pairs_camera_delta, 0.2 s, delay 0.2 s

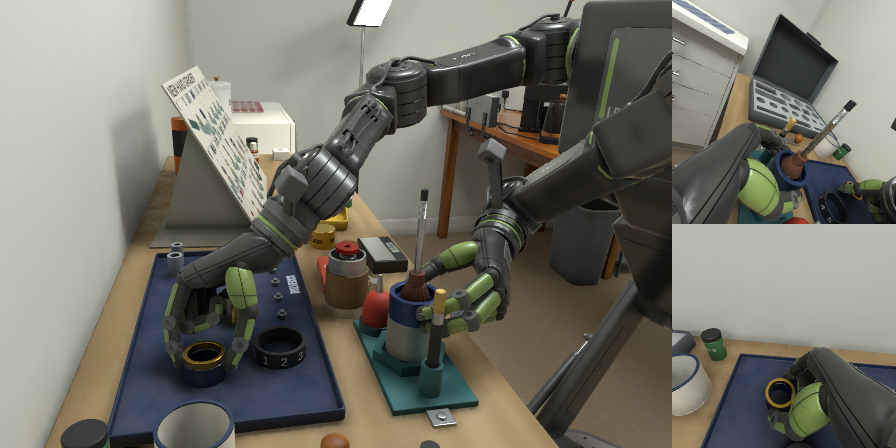R -135 138 543, -7 98 -17, -100 -6 5, 23, tips 16 21 124, 15 73 125, 6 45 63, -10 42 56, -22 41 51. L 88 86 567, -90 42 -13, -29 -35 89, 47, tips 15 -16 124, 25 -79 125, 7 -79 125, -10 -43 56, -22 -42 50. Base. Camera 350, 3 -94 -35

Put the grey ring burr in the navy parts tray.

R: position x=+0 y=-1 z=+0 rotation rx=+0.1 ry=+0.1 rz=-0.1 grip=+3 thumb thumb_x=+0 thumb_y=-3 thumb_z=+0 index index_x=+0 index_y=+3 index_z=+0 middle middle_x=+0 middle_y=+0 middle_z=+0 ring ring_x=+0 ring_y=+0 ring_z=+0 little little_x=+1 little_y=-1 little_z=+1 | L: position x=+0 y=+0 z=+0 rotation rx=+0.0 ry=+0.0 rz=-0.1 grip=-15 thumb thumb_x=-1 thumb_y=-31 thumb_z=-9 index index_x=-2 index_y=+17 index_z=-3 middle middle_x=+0 middle_y=+17 middle_z=-4 ring ring_x=+0 ring_y=+1 ring_z=+0 little little_x=+0 little_y=+0 little_z=+0 | base forward=+0 left=+0 turn_left=+0.0
